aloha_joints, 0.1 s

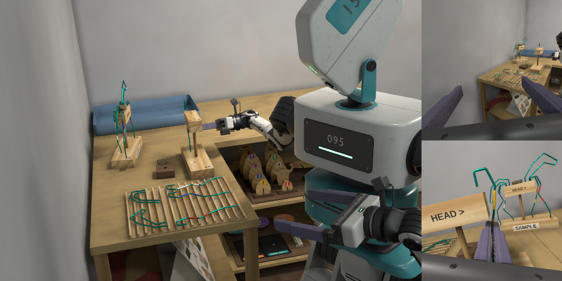R joints -45 35 109 39 -58 83 -72, -15 -830 955, 88 -47 -1, -44 -82 -37, 4. L joints 14 21 6 135 -83 82 -24, 349 54 1089, 16 -98 -15, -98 -17 8, 128. Torso joints 335. Base. Camera 1067 683 1639, -57 -73 -37, -77 64 -7
[0.247, 0.370, 0.110, 2.364, -1.449, 1.437, -0.417, 1.00, -0.785, 0.611, 1.909, 0.681, -1.007, 1.452, -1.258, 0.03, 0.335, 0.000, 0.000, 0.000]

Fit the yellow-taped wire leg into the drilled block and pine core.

[0.247, 0.370, 0.110, 2.364, -1.449, 1.437, -0.417, 1.00, -0.782, 0.615, 1.906, 0.664, -1.007, 1.456, -1.271, 0.00, 0.335, 0.000, 0.000, 0.000]
